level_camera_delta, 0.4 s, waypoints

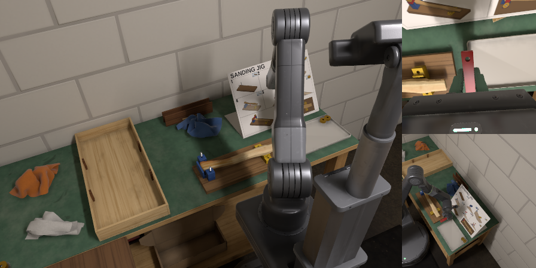R 299 952 1109, 0 100 1, 92 0 39, 21. Base. Camera 1050, -5 66 75, 100 7 0

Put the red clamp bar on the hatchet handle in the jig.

R362488437500500500480 B500500500
